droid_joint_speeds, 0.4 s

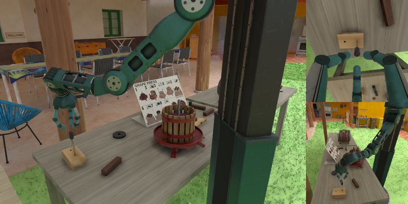R joints 24 40 57 -38 -82 -112, 543 -275 213, -1 0 -100, 3 100 0, 34, tips 0 -25 152, 22 13 152, -22 13 153. Torso joints 811. Base. Camera 297 618 619, -14 -93 -34, -99 15 -1

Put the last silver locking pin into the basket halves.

[0.00, 0.03, -0.32, -0.04, 0.23, 0.18, 0.77, 0.000, 0.000, 0.000, 0.000, 0.000, 0.000, 0.000, 0.000, 0.000, 0.000, 0.000, 0.000, 0.000]
